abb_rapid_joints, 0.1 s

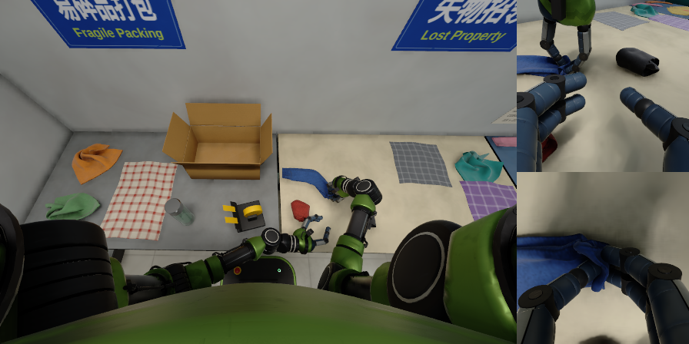R joints 30 -7 94 42 -67 110, 449 -343 819, 8 4 -100, -86 -51 -9, 0, tips 0 -9 146, 12 7 148, -12 7 148. L joints -62 -8 79 100 -33 -10, 292 -257 890, 58 -78 -24, -80 -59 0, 32, tips 0 25 146, 12 -24 147, -12 -24 147. Torso joints 726. Base. Head 0 62. Camera 95 -1 1713, 47 0 -88, 0 -100 0
T_ROB_R: MoveAbsJ [29.9,-6.6,93.6,41.8,-67.2,109.5], vmax, fine, tool0;
T_ROB_R: g_MoveTo 0.0;
T_ROB_R: Set_thumb [0.0,-9.5,146.0];
T_ROB_R: Set_index [11.5,6.6,147.5];
T_ROB_R: Set_middle [-11.5,7.1,147.6];
T_ROB_L: MoveAbsJ [-61.8,-8.1,79.1,100.1,-32.5,-9.6], vmax, fine, tool0;
T_ROB_L: g_MoveTo 31.8;
T_ROB_L: Set_thumb [0.0,25.1,145.6];
T_ROB_L: Set_index [11.5,-23.6,146.8];
T_ROB_L: Set_middle [-11.5,-24.0,146.5];
Set_torso [725.9];
Set_base [0.0,0.0,0.0];
Set_head [0.0,62.1];

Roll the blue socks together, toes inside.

T_ROB_R: MoveAbsJ [29.9,-6.5,93.2,41.8,-67.0,109.5], vmax, fine, tool0;
T_ROB_R: g_MoveTo 0.1;
T_ROB_R: Set_thumb [0.0,3.7,140.0];
T_ROB_R: Set_index [11.5,-3.4,142.6];
T_ROB_R: Set_middle [-11.5,-4.1,142.6];
T_ROB_L: MoveAbsJ [-61.8,-8.1,79.2,100.0,-32.6,-9.6], vmax, fine, tool0;
T_ROB_L: g_MoveTo 32.5;
T_ROB_L: Set_thumb [0.0,25.9,145.9];
T_ROB_L: Set_index [11.5,-23.7,146.9];
T_ROB_L: Set_middle [-11.5,-24.4,146.4];
Set_base [0.1,0.2,0.0];
Set_head [0.2,62.1];
